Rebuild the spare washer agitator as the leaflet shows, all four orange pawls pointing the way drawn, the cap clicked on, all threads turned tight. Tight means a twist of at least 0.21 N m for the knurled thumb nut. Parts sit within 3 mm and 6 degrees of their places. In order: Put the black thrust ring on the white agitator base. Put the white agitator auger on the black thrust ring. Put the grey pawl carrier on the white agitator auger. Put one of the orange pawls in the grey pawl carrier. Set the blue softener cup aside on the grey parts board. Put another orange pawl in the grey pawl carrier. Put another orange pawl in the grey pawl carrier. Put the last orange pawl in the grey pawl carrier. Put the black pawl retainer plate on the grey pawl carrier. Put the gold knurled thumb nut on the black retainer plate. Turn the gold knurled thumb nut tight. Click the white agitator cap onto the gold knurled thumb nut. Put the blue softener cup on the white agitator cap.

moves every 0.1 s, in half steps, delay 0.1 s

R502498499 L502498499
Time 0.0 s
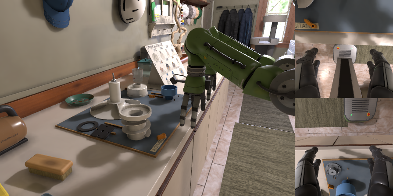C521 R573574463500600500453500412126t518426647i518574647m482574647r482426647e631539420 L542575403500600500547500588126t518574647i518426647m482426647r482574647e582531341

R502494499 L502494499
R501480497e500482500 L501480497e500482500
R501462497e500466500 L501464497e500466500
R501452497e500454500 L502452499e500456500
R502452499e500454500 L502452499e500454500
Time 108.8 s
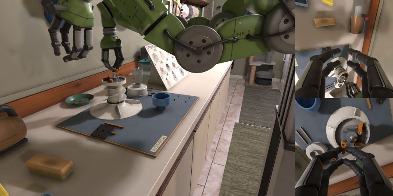C521 R461544472501600500418500443003t518490646i518509646m482504646r482494646e534502454 L447513380459588522422453542017t519516646i518484646m482484646r482516646e530509355

R504502500i499481491
Ri499481491
R502502499i498481491
Ri498481491
Ri498481491
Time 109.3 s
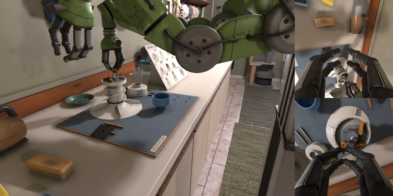C521 R461545472500600500418500443003t518490646i518509646m482504646r482494646e534502454 L447513380459588522422453542017t519516646i518484646m482484646r482516646e530509355

R504500500i498481491
Ri498481491
Ri498481491
Ri498481491
Ri498481491
Ri498481491
Ri498481491
Ri498481491
Ri498481491
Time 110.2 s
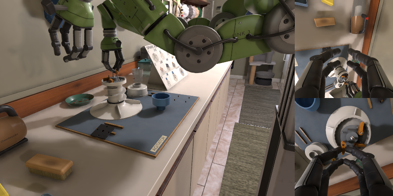C521 R462545471500600500418500443003t518490646i518509646m482504646r482494646e534502453 L447513380459588522422453542017t519516646i518484646m482484646r482516646e530509355

R504498500i498481491
Ri498481491
Ri498481491
R503498501i498481491
R501500502t501514494i498481491
R500502500i498481491
R500504500i498481491
R500506500i498481491
R502508499i498481491
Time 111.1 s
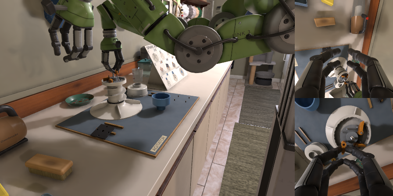C521 R461546472501600500418500443003t519491646i518510646m482504646r482494646e533503454 L447513380459588522422453542017t519516646i518484646m482484646r482516646e530509355

R503508501i498481491
R504508500i498481491
R503508501i498481491
R502508499i498481491
R502508499i498481491
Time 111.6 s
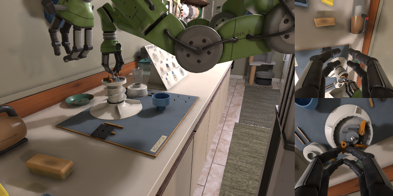C521 R461549472501600500418500443003t519491646i518510646m482504646r482494646e534504454 L447513380459588522422453542017t519516646i518484646m482484646r482516646e530509355

R504506500i498481491
R504502500i498481491
Ri498481491
Ri498481491
Ri498481491
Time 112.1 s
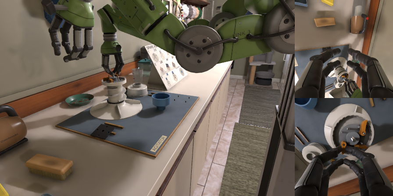C521 R461549472500600500418500443003t519490646i518510646m482504646r482494646e534505454 L447513380459588522422453542017t519516646i518484646m482484646r482516646e530509355

Ri498481491
Ri498481491
Rt500507497i499490496m500490496r500509496
Rt500499500i500499500m500499500r500501500
Ri500501500m500501500r500499500
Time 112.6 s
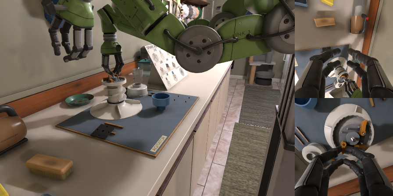C521 R461549472500600500418500443004t519490647i518510646m482505646r482493646e534505454 L447513380459588522422453542017t519516646i518484646m482484646r482516646e530509355

Rt500499500i500502500m500501500r500499500
Rt500499499i500503500m500502499r500498499
Rt500498499i500504500m500502499r500498499
Rt500495500i500508501m500509500r500494500
Rt499495500i500509501r500493501
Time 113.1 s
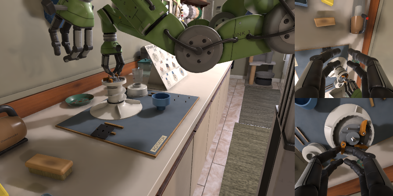C521 R461550472500600500418500443009t519486646i518511645m482507646r482490645e534505454 L447513380459588522422453542017t519516646i518484646m482484646r482516646e530509355

Rt499498500i500506501m500508501
Ri500501500
hold
hold
Ri500499500
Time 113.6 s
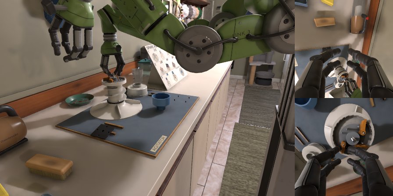C521 R461550472500600500418500443018t518483646i518517646m482516647r482484646e534505453 L447513380459588522422453542017t519516646i518484646m482484646r482516646e530509355

R500498500
R495500498
R493500499
R493500499
Ri500502501
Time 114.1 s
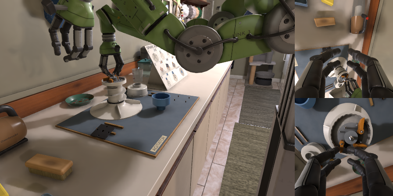C521 R459550472501600500418500443015t518483646i518515646m482516647r482484646e532504454 L447513380459588522422453542017t519516646i518484646m482484646r482516646e530509355

hold
hold
Ri500503501
hold
Ri500504501
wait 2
R510498501i500504502
R514498506
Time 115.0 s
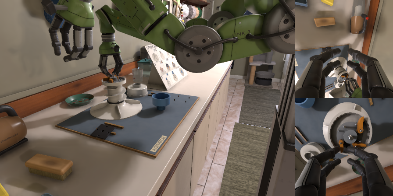C521 R459550472500600500418500443017t518483646i518517647m482516647r482484646e533504454 L447513380459588522422453542017t519516646i518484646m482484646r482516646e530509355

R514500506i500503501
R512500505i500501500
Ri500498499
hold
hold
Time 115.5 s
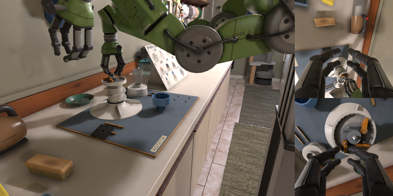C521 R461550473500600500418500443019t518483646i518518647m482516647r482484646e534505454 L447513380459588522422453542017t519516646i518484646m482484646r482516646e530509355

hold
hold
hold
hold
hold
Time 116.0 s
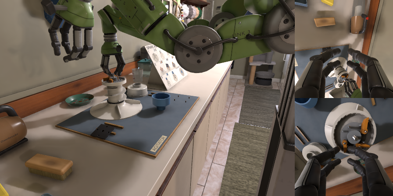C521 R461550473500600500418500443018t518483646i518517647m482516647r482484646e534505454 L447513380459588522422453542017t519516646i518484646m482484646r482516646e530509355

hold
hold
hold
R504498500
hold
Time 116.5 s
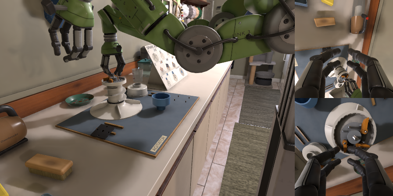C521 R461550473500600500418500443018t518483646i518517647m482516647r482484646e534505454 L447513380459588522422453542017t519516646i518484646m482484646r482516646e530509355

hold
hold
hold
hold
R505498502
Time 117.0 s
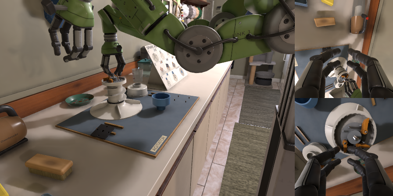C521 R461550473500600500418500443018t518483646i518517647m482516647r482484646e534505454 L447513380459588522422453542017t519516646i518484646m482484646r482516646e530509355

hold
R505500502
hold
hold
hold
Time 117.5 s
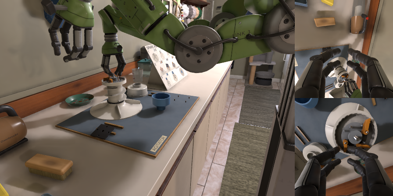C521 R462550473500600500418500443018t518483646i518517647m482516647r482484646e534505454 L447513380459588522422453542017t519516646i518484646m482484646r482516646e530509355

hold
Ri500499499
hold
hold
R502496499i500499500
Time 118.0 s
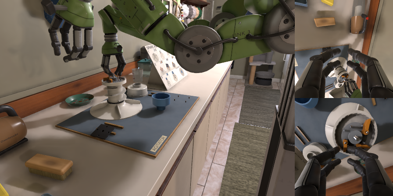C521 R462550473500600500418500443017t518483646i518517646m482516647r482484646e534505454 L447513380459588522422453542017t519516646i518484646m482484646r482516646e530509355

R501490497
R501474497
R502460499
R503456501i500501500
R503464501
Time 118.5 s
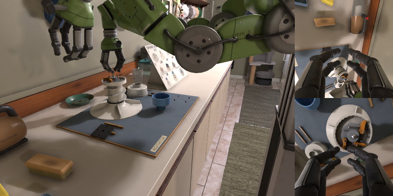C521 R461543473500600500418500443017t518483646i518516646m482516647r482484646e534501454 L447513380459588522422453542017t519516646i518484646m482484646r482516646e530509355

R503478501
hold
hold
R508498523500520500500t500498500i500502500m500503500r500497500
R515500549501540502500
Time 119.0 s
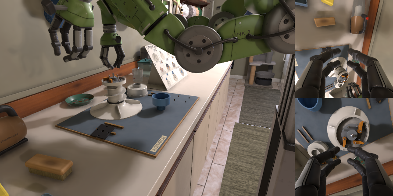C521 R462540475500600500415500448018t518483646i518517646m482517647r482484646e533500455 L447513380459588522422453542017t519516646i518484646m482484646r482516646e530509355

R519502574501554502500m500502500
R523506590500560500500
R526506599498566501500
R525508602501570502500
R525508602501574502500
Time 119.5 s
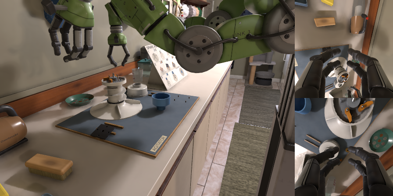C521 R467542498500600500400500503021t518481646i518519646m482519647r482481646e534502467 L447513380459588522422453542017t519516646i518484646m482484646r482516646e530509355

R526508599500574500500
R525508598502574499500
R523506594503572501500
R522504583503568501500
R519502569501564502500
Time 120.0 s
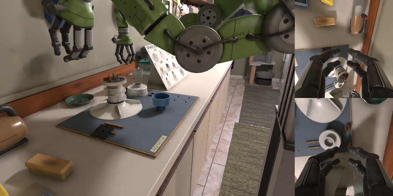C521 R473545524501600500424501565021t518481646i518519646m482519647r482481646e534499481 L447513380458588522422453542017t519516646i518484646m482484646r482516646e530509355

R513500550501556502500
R510498531503546501500
R506498515503528501500
R505498504
hold
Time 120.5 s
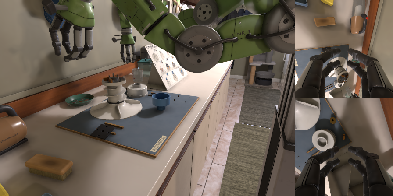C521 R474545533500600500451500587021t518481646i518519646m482519647r482481646e534497486 L447513380458588522422453542017t519516646i518484646m482484646r482516646e530509355

hold
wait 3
R503496496
hold
hold
hold
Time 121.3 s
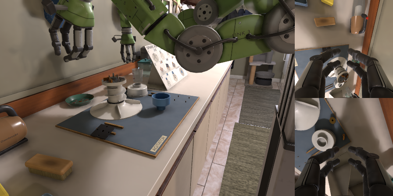C521 R474545533500600500450500587021t518481646i518519646m482519647r482481646e535497486 L447513380459588522422453542017t519516646i518484646m482484646r482516646e530509355

R503502496 L502502499
R504512498e498504501 L502512499e494514501
R504526498e498518501 L504526498e496528500
R504540498e500532500 L504540498e498540501
R503546496e500538500 L502546499e498544501
R502540499e498536501 L502542499e498540501
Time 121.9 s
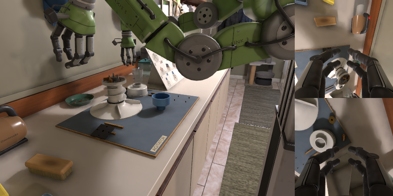C521 R474552533500600500450500587021t518481646i518519646m482519647r482481646e535503485 L447520380459588522422453542017t519516646i518484646m482484646r482516646e530517355

R502536499e498536501 L502538499e496538502
R504536498e498538501 L504536498e496538500
R503540496e498540501 L504540498e496540502
R504540498e498538501 L502540499e496540502
R504538498e498536501 L502540499e496540502
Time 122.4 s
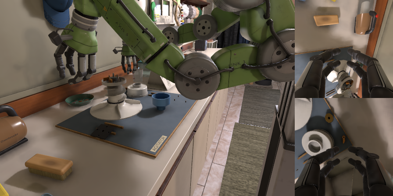C521 R474563533500600500450500587021t518481646i518519646m482519647r482481646e535514485 L447531380459588522422453542017t519516646i518484646m482484646r482516646e530528355

R504534498e498536501 L502536499e496538500
R503538496e498538501 L503538496e496538500
R504536498e498536501 L503538496e496538500
R504530498e498532501 L502530499e494532501
R502514499e496520502 L502516499e494520501
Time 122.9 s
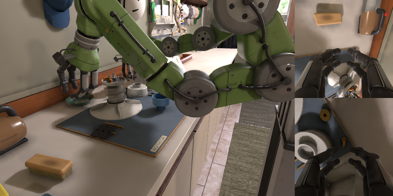C521 R474574533500600500450500587021t518481646i518519646m482519647r482481646e535525486 L447542380459588522422453542017t519516646i518484646m482484646r482516646e530539355

hold
hold
hold
hold
R504500498
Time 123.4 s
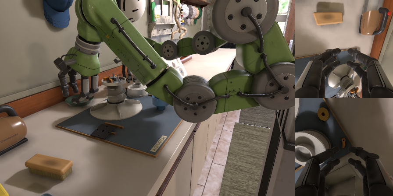C521 R474575533500600500450500587021t518481646i518519646m482519647r482481646e535526486 L447543380459588522422453542017t519516646i518484646m482484646r482516646e530539355

R502506499
R501512497
R501520497
R504526498
R504532498
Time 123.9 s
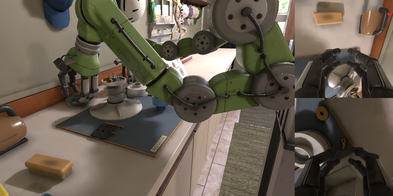C521 R474579533500600500450500587021t518481646i518519646m482519647r482481646e535527485 L447543380459588522422453542017t519516646i518484646m482484646r482516646e530539355

R504534498
R504528498
R502518499
R502510499
R503504496
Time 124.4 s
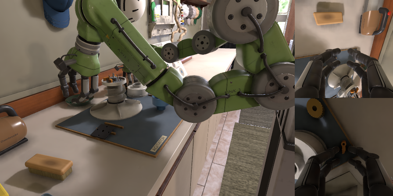C521 R474586533500600500450500587021t518481646i518519646m482519647r482481646e535529485 L447543380459588522422453542017t519516646i518484646m482484646r482516646e530540355

R503500496
hold
R502498499
hold
Rt500502500i500498500m500497500r500502500
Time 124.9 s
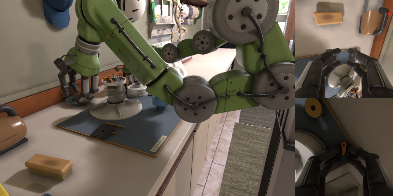C521 R474587533500600500450500587021t518481646i518519646m482519647r482481646e535529485 L447543380459588522422453542017t519516646i518484646m482484646r482516646e530540355

Rt500504500i500496500m500495500r500505500
Rt500504500i500496500m500495500
Rt500504500i500496500m500495500r500505500
Rt500504500i500495500m500495500r500505500
Rt500504500m500495500r500505500
Rt500504500i500495500m500495500r500505500
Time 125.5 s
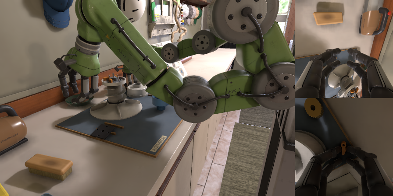C521 R474587533500600500450500587009t518488646i518513646m482512647r482488647e535529485 L447543380459588522422453542017t519516646i518484646m482484646r482516646e530540355

Rt500504500i500495500m500495500r500505500
Rt500499500i500500499m500495500r500505500
Rt500501499i500497499m500498499r500501499
Rt500507497i500490496m500492496r500508496
Rt500512495i500483493m500485492r500514492
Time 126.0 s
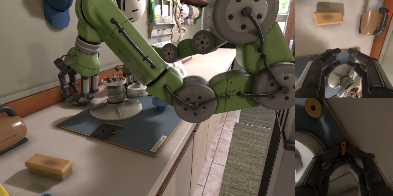C521 R474586533500600500450500587006t518489647i518511647m482507647r482493647e535529485 L447543380459588522422453542017t519516646i518484646m482484646r482516646e530540355

Rt500515493i500480490m500482490r500518490
Rt500514494
hold
hold
hold
hold
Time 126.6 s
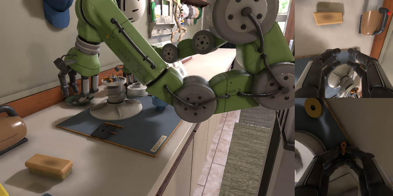C521 R474587533500600500450500587003t518491646i518510646m482505645r482494645e535529485 L447543380459588522422453542017t519516646i518484646m482484646r482516646e530540355

R504494498
hold
hold
hold
R504494498 L502496499
R504482498e496480502 L502484499e496484502
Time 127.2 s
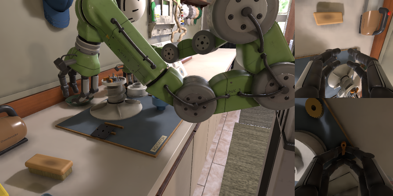C521 R474586533500600500450500587003t518491646i518510646m482505645r482494645e535529485 L447543380459588522422453542017t519516646i518484646m482484646r482516646e529539355

R502468499e496464502 L502468499e496468502
R501458497e496454502 L504458498e498460501
R504462495e498458501 L504464498e498464501
R504472498e496470502 L504474498e496474502
R504490498
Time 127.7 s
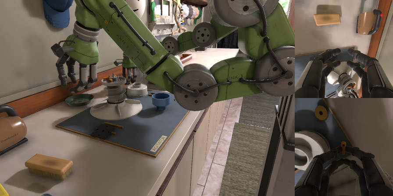C521 R474577533500600500450500587003t518491646i518510646m482505645r482494645e535520485 L447534380458588522422453542017t519516646i518484646m482484646r482516646e530531355

hold
hold
hold
hold
R504484478
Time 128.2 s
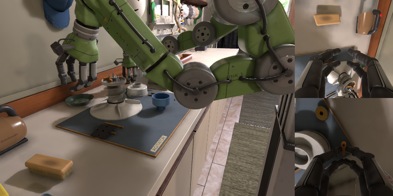C521 R474577533500600500450500587003t518491646i518510646m482505645r482494645e535521485 L447534380459588522422453542017t519516646i518484646m482484646r482516646e530531355

R503472455500498500500
R504460432
R503452417
R503448408 L501498497
R502446406
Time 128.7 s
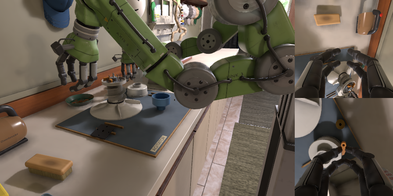C521 R474567515499600501449499586003t518491646i518510646m482505645r482494645e537528475 L447534380459588522422453542017t519516646i518484646m482484646r482516646e529531355

R502446406498498496500
R502446406
R503446405
R503448405497498499500
R503448405499498503500
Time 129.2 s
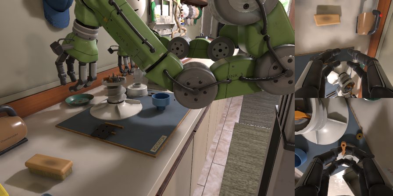C521 R474553491499600501448499585003t518491646i518510646m482505645r482494645e541519462 L447534380459588522422453542017t519516646i518484646m482484646r482516646e529531355

R505448404501500506500
R505452404500500509500
R504456407500498509500
R504464418499498507500
R502474433
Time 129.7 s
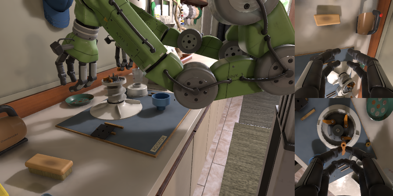C521 R475541466491600503447493585003t518491646i518510646m482505645r482494645e548513449 L447534380459588522422453542017t519516646i518484646m482484646r482516646e529531355

R501494456495500491500
R499508478494500480500
R500510491
R503506496499500494500
R504504500
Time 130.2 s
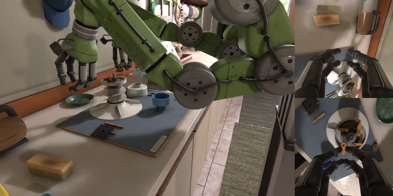C521 R474542460501600500447500585003t518491646i518510646m482505645r482494645e545506447 L447534380459588522422453542017t519516646i518484646m482484646r482516646e529531355

R504504500
R504506500
R504506500
R503504501
R501504502
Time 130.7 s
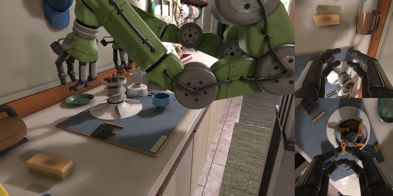C521 R475543460501600500447500585003t518491646i518510646m482505645r482494645e545508447 L447534380459588522422453542017t519516646i518484646m482484646r482516646e529531355

R503504501
hold
R504500500
R503502501
hold
